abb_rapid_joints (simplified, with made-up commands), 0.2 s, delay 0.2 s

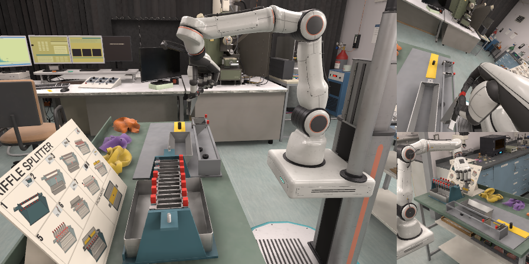R joints -6 5 93 -77 124 80, 513 -90 276, 5 -4 -100, -44 -90 2, 0, tips 25 50 154, 26 78 156, 9 64 89, -15 60 80, -31 59 73. Torso joints 436. Base. Camera 555 970 509, -4 -94 -35, -100 4 1
MoveAbsJ [-5.8,5.2,93.2,-76.7,123.9,79.7], v10, fine, tool0;
g_MoveTo 0.0;
Set_thumb [24.5,49.9,153.9];
Set_index [26.1,77.9,156.2];
Set_middle [9.4,64.1,89.5];
Set_ring [-14.6,59.9,79.8];
Set_little [-31.1,59.3,72.5];
Set_torso [435.9];
Set_base [0.0,0.0,0.0];

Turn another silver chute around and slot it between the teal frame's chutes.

MoveAbsJ [-13.3,2.2,96.5,-73.1,113.3,78.6], v200, fine, tool0;
Set_thumb [24.7,57.7,150.5];
Set_index [27.2,70.3,152.5];
Set_middle [9.4,63.5,89.8];
Set_ring [-14.8,59.6,79.8];
Set_little [-30.5,59.3,72.7];
Set_base [-0.1,0.2,0.0];
